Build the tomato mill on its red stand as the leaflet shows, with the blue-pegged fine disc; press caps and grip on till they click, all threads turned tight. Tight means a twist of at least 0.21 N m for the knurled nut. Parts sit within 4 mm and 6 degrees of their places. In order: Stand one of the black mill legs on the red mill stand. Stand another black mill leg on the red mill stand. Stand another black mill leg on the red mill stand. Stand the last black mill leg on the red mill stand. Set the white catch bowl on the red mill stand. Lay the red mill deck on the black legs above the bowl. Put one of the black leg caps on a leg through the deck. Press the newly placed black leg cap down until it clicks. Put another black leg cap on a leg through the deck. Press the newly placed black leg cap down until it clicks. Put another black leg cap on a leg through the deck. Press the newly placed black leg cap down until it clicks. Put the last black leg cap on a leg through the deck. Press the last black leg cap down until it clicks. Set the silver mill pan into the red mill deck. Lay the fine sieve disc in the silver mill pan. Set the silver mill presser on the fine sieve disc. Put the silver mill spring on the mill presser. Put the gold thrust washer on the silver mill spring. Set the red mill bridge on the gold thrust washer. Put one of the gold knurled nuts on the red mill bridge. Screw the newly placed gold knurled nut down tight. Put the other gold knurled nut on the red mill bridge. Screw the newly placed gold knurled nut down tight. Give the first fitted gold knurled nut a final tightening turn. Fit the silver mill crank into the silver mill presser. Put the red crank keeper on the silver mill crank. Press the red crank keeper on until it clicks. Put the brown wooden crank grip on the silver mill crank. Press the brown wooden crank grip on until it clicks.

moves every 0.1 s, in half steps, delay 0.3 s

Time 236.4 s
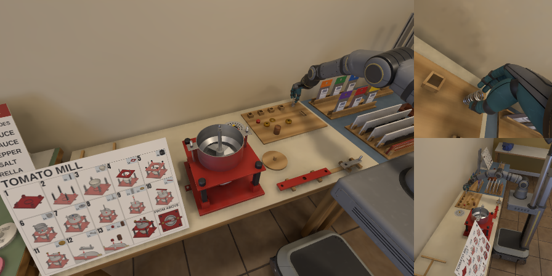C543 R609644471500600499495501600027t513521605i518560606m503560606e621563375

Ri500494499m500495499
Rt500502500i500495499m500495499
Rt500504499i500495499
Rt500507499i499495499m501495499
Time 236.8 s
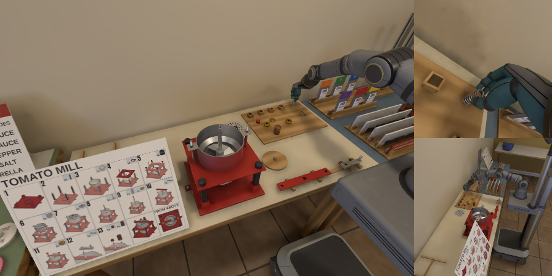C543 R609644471500600499495501600015t514527605i518555606m503555606e621563375

Rt500509498i499495499m501495498
Rt500510498i499494499m501494498
Rt499510498i499494498m501494497
hold
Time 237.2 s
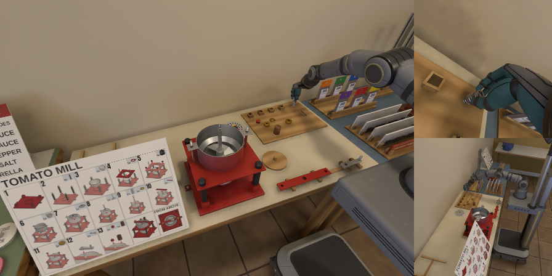C543 R609644471500600499495501600013t514526605i518552606m503552606e621563375

R500492500
R500476500
R501452498
R499424497
